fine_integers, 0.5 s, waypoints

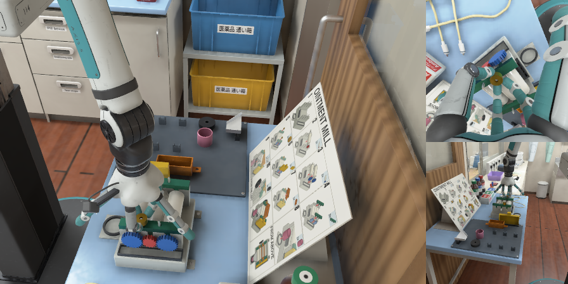R 452 -341 123, 0 0 -100, 4 100 0, 22, tips 0 -21 146, 112 -37 129, 11 14 147, -10 15 147, -109 -36 133. Base. Camera 617 -831 776, -4 75 -66, 100 8 4
45194,-34102,12300,629,31403,29,2230,0,-2096,14633,11206,-3659,12943,1113,1444,14700,-996,1530,14725,-10859,-3561,13295,0,0,0

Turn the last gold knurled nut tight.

45217,-34136,12361,16019,27032,32,457,0,-878,14111,10233,-3315,13756,503,611,14135,-495,643,14167,-10252,-3338,13838,1,-1,-1
